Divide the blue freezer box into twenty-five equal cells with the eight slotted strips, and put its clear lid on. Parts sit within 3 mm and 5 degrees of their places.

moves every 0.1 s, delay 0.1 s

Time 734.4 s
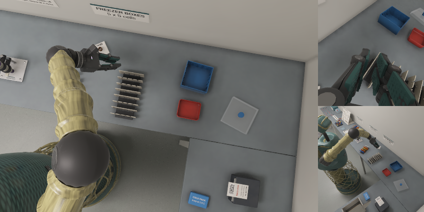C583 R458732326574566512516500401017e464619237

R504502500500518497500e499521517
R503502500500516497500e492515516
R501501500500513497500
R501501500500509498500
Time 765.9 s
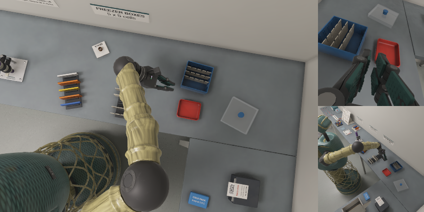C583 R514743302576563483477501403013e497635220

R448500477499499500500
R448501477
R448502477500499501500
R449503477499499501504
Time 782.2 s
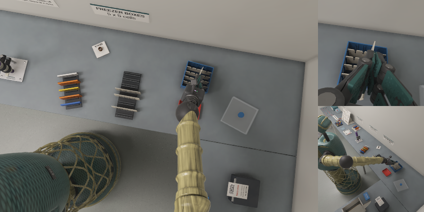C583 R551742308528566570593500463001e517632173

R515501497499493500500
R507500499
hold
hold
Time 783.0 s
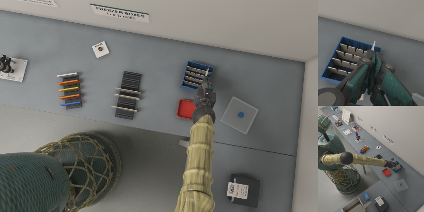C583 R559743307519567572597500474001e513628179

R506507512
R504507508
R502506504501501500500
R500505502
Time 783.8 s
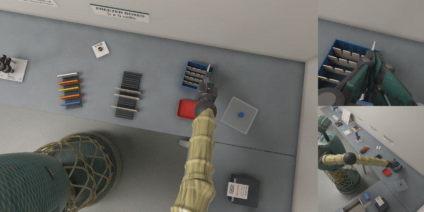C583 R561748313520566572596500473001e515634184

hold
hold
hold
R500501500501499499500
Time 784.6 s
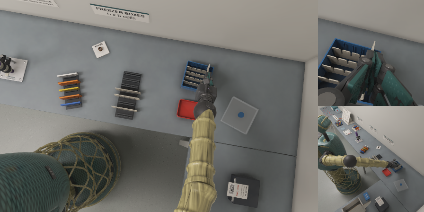C583 R562749313520564574597500474001e519638180

R500506498
R500509499
R499512500501500500500
R499514500
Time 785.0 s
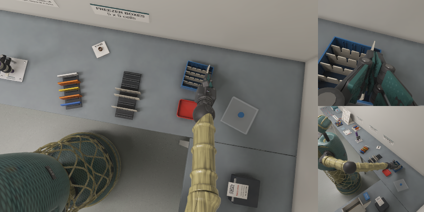C583 R561752312520561576597500474001e524647173

R500516500
R500513500
R499510500
R500505500
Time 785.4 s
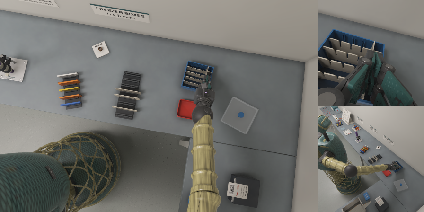C583 R561758312520561577597500474001e527655171

R500504500
hold
hold
R500502500499500500510
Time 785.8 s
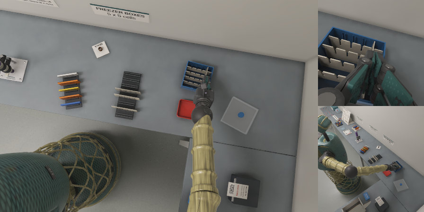C583 R561759312520561577597500474001e528657170

R500502500499500500507
hold
R499501501
hold
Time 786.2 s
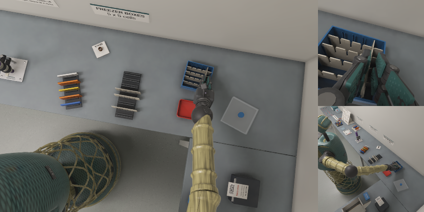C583 R561759312521561576597500474013e528656171

hold
R499493501
R498483501
R495471500500502500500
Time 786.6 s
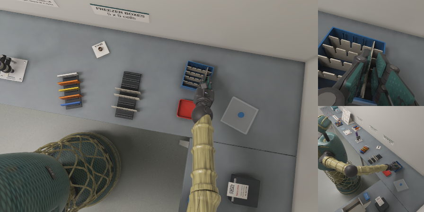C583 R561758312520561576597500474013e527655171

R489466499500505500500
R475475499500510500500e498490488
R463488498500516500500
R458494498500519500500
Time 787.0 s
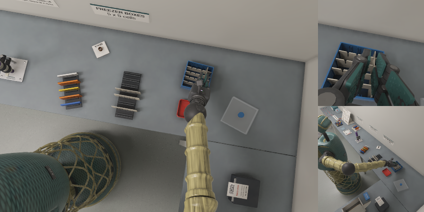C583 R554746312529561574593500464013e525647169

R457494498500519500500
R455495499499518500500
R455497499499519500500e493494528
R456498498500519501500e491492532
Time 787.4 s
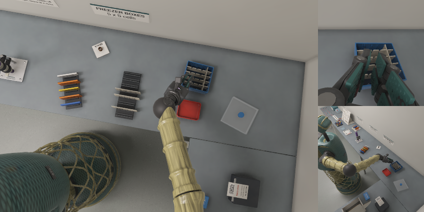C583 R535744311548562562579500439013e526651169

R456499498500519501500
R455499498499519500500
R455501499499519500500
R455501499499519500500
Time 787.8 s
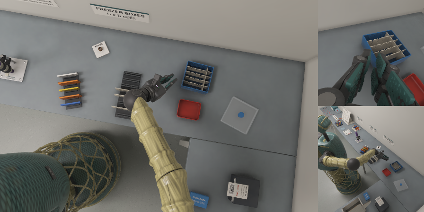C583 R516743309563562547559500419013e522648184

R456502498499520500500
R455502498499520501500
R455503498499519501500
R455503498500519500500
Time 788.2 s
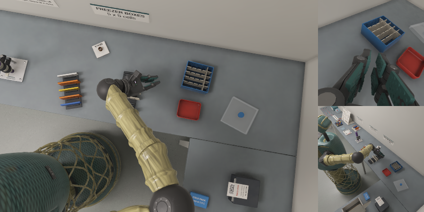C583 R497743308573563526534500406013e514647203

R455503498500519500504
R455503498499520501500e473506544
R455504499499519501500e462491545
R458504499499518500500e453477542
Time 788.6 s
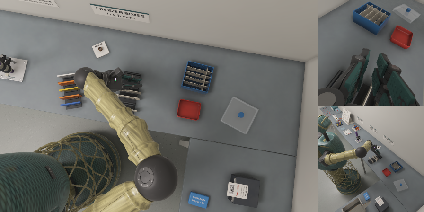C583 R478744307578563505506500400017e504650222

R462503498499516500500e459483535
R472502499500512501500e476496522
R483502499500508501500e489504513
R492502499e496504506
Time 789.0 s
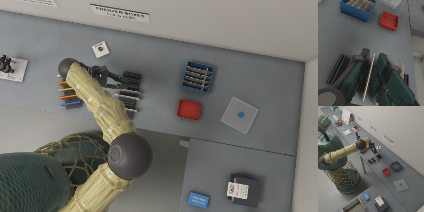C583 R464745306577563489485500401017e488644236

hold
hold
hold
R502507498500501500500
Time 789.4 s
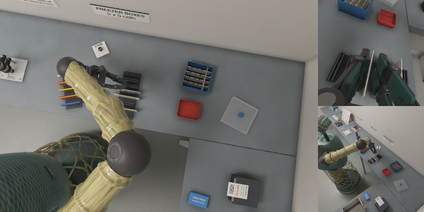C583 R462745306577563487484500401017e487645238

R503514495
R503521495
R503523495
R502521497
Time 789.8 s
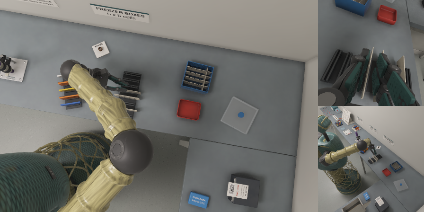C583 R464752304576563486483500402017e488648238

R501516499
R500510500
hold
hold
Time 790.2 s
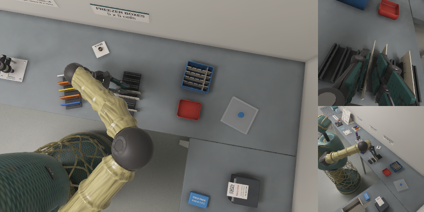C583 R464758304577563486483500402017e488652240

R499500499500500500483
hold
R500500500
hold
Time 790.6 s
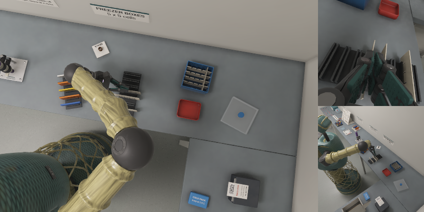C583 R464758303577563486483500402001e488652240

hold
hold
R500491500
R500482500
R500471500
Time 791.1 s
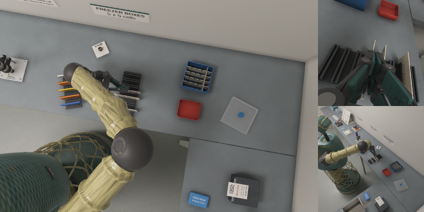C583 R464755304577563486483500401001e488651240

R501463500500499500500e493467488
R509463500500496500500e490456483
R517469501500491500500e499464477
R528482502500487501500e514479471
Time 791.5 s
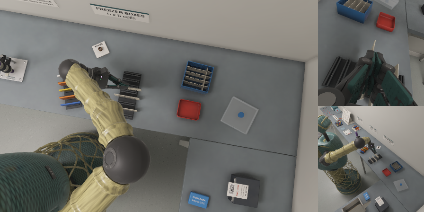C583 R467741304577563490487500401001e486638234

R537495501500484501500
R540501502500482501500
R539501502500481501500
R538500502500481501500
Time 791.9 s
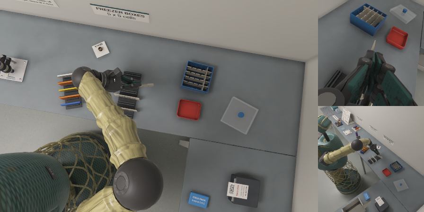C583 R482738305576564509512499401001e493632221

R539501501500481501500
R539501502500481500500
R539500502501481500500
R538500502500481501500
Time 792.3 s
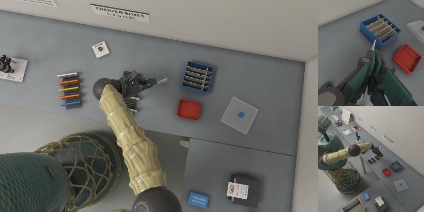C583 R499739306570565529539499408001e504631205

R539500501500481501500
R539500501500481501500
R539501502500481501500
R539501502500482501500
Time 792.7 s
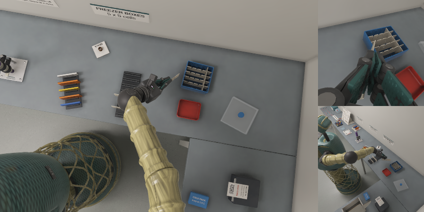C583 R515739306559566547563500422001e513633187

R538502502500482500500e512506467
R539503501500481500500
R538503501499481501500
R538504501499481501500
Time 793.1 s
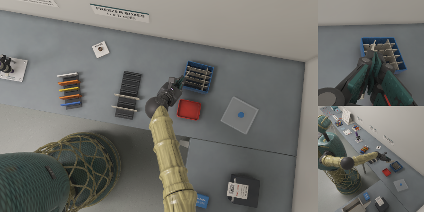C583 R532740307543567560582499442001e519636173

R538505502499482500500
R535505502500483500500
R530504502500485500500
R522502501500489500500
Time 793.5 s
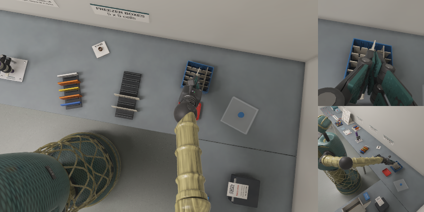C583 R548743308525568569594500466001e518634171

R514500501499494500500
R507500501499497500500
R502500500
hold
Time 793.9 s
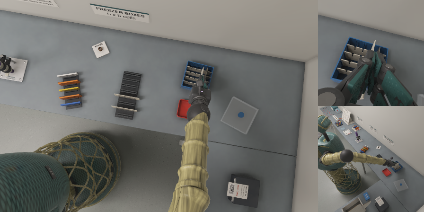C583 R553743308519568571597500475001e511626181

hold
R502502506
R504504512
R505506514
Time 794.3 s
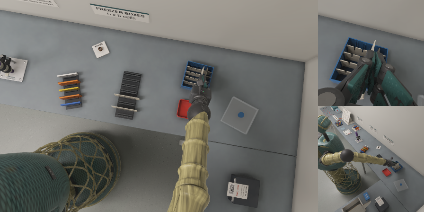C583 R554744309518568571597500475001e511626182

R504507512
R503506508
R501506505
R500504503
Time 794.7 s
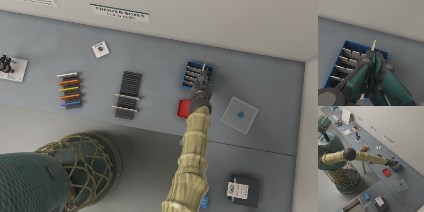C583 R556747314519568570597500475001e510628189

R500502502
R501501502
R501501503
hold
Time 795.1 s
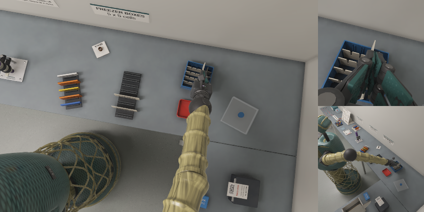C583 R556748315519568571597500475001e510629189

hold
hold
R499500500501500500500
R499501500502500500500
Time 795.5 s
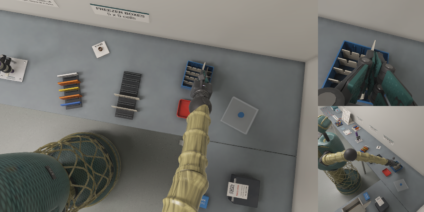C583 R556748315519568571597500475001e510630190

R500502499503499499500
R500503498503499499500
R500504498504500500500
R500504498503500500500
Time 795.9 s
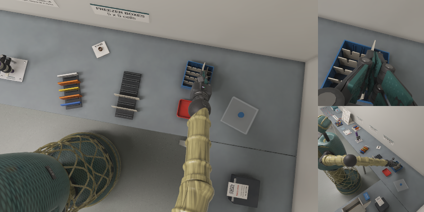C583 R556749315519565573597500475001e517636182

R500506498502500499500
R499509500502500499500
R499511500
R500514499
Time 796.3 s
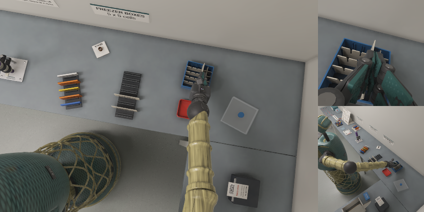C583 R556752314520563575597500475001e524648173

R500516499
R499514500
R500511500
R500506500
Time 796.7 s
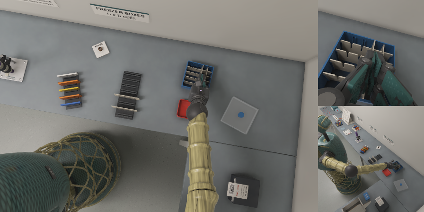C583 R556758314520563575597500475001e527656171

R499503500
hold
hold
R500501500500500500510
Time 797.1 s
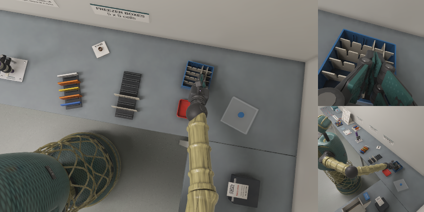C583 R556759314520562576597500475001e528658171

R500501500500500500507
hold
hold
R499501501
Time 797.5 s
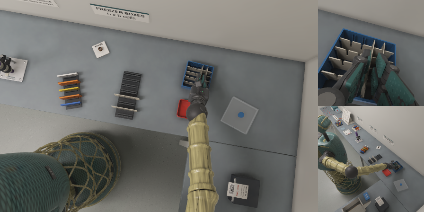C583 R556759314520562576597500475013e528658171

hold
hold
R499492501
R499482500
R496469500500501500500
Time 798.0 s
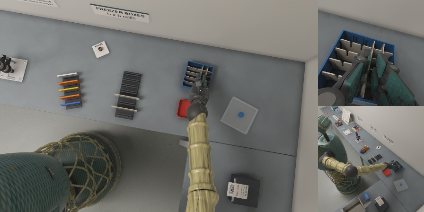C583 R556757314520562576597500475013e528657171

R490462499499504500500
R477464497499510501500
R464470495500516501500e504502480
R460474493500519500500e504505487
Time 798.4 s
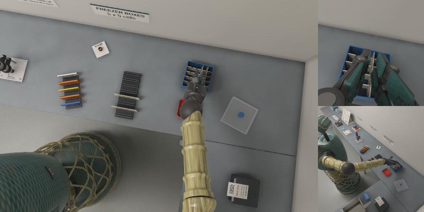C583 R548743313527563573594500465013e525646168

R459475494500519500500e499497500
R457479495500519500500e494490511
R456483495500519500500
R457487495500519500500
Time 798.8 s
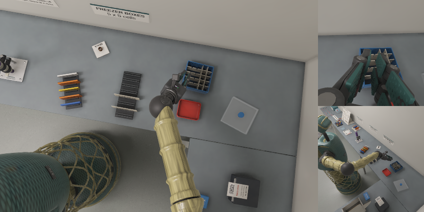C583 R531733310547563562580501440013e525645166

R458490494499520500500
R457493494499520500500
R457496495500519500500
R457501494500519500500
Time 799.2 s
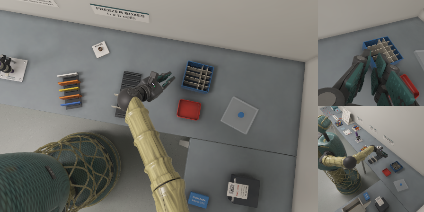C583 R513728307562563547560501420013e519639179

R457504494499520500500
R456507494499520500500
R456510495499520500500
R457513494499520500500
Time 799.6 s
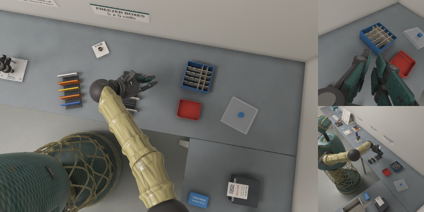C583 R494730304573563527534501406013e511636197

R457517494499520500504
R457519494500520500500
R457521494500519501500e472508546
R460521495500518501500e465500544
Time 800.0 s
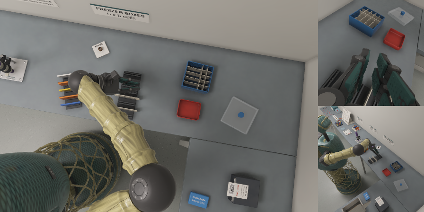C583 R476737301578563505506501400017e502640217

R463520495499516500500e463496540
R472516496499512500500e467493530
R482511498500508501500e479496518
R492506498500504501500
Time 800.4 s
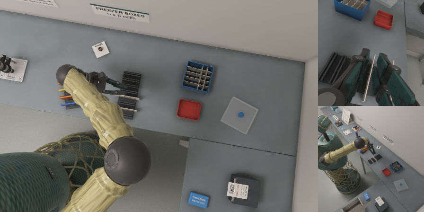C583 R462744299577563489485500401017e487638234

R498502499
hold
hold
R501507497
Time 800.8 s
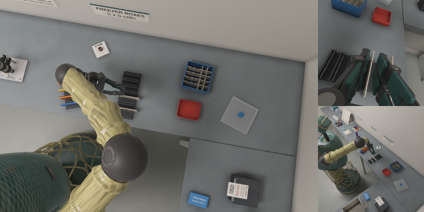C583 R461745299576563487483500401017e485639236

R503515495
R504521494500501500500
R503523495
R501521497
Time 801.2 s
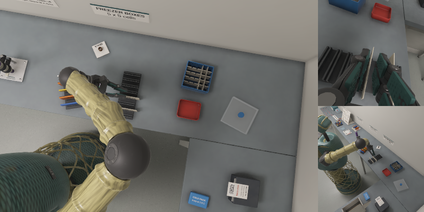C583 R463752297576563486482500402017e486642236

R500516499
R500509499
R500503500
R500500500
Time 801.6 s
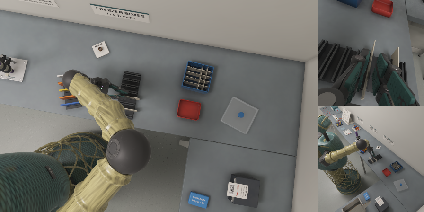C583 R463758296576563486482500402017e486646239

R500500500500500500483
hold
hold
hold
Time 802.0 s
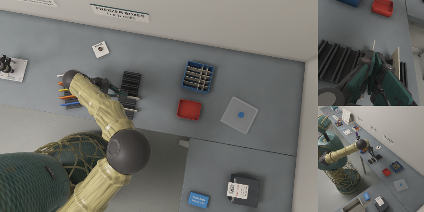C583 R463758296576563486482500402001e486646239

hold
hold
R500491500
R500482500
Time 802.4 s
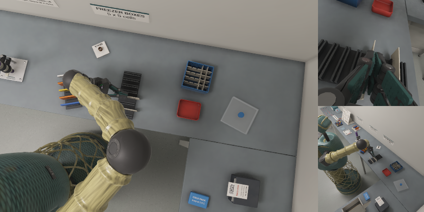C583 R463758296576563486482500402001e486646239

R499470500
R501463500500499500500
R509463501500495500500
R518470502500491500500
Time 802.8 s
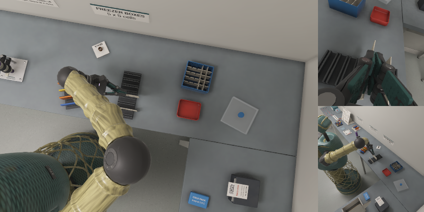C583 R463744297576563488484500401001e486638234

R528483504500487500500
R535495506500483500500
R537501506500482501500
R538501505500481501500
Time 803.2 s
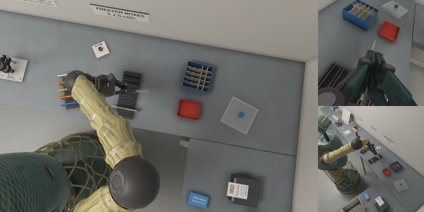C583 R476738299577564504505500400001e492631222

R538500505500481501500
R537501505500481501500
R537501506500481501500
R537500506500481501500
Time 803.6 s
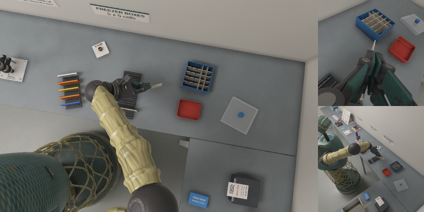C583 R492739301572565524532500405001e502630207

R537500505500481501500
R537500505500481501500
R537501505500481501500
R537501506500481500500
